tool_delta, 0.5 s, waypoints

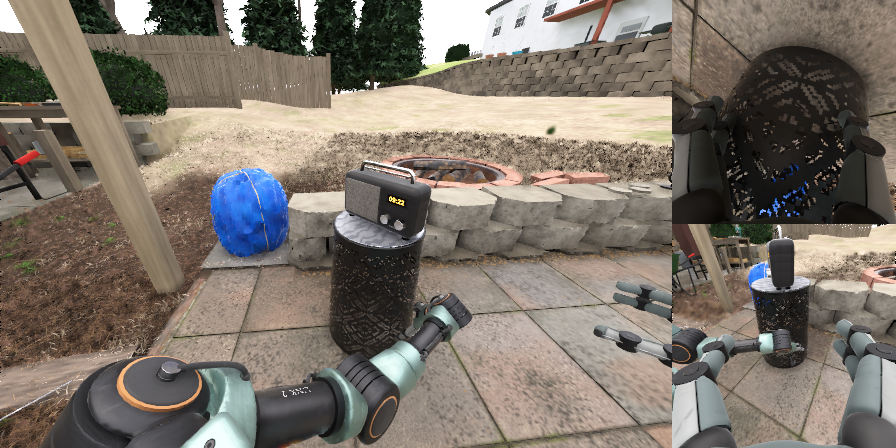R 426 275 233, -55 21 81, 83 0 56, 113, tips 0 -65 146, 12 64 147, -12 65 147. L 252 661 523, -18 83 53, -69 28 -67, 123, tips 0 71 147, 12 -73 147, -12 -64 150. Head 40 28. Camera 805, 0 47 88, 100 0 0

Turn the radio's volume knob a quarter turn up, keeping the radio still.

R500500500500500500501t500500500i500500500m500500500 L499485528511491470498t500503499i500499500m500509502
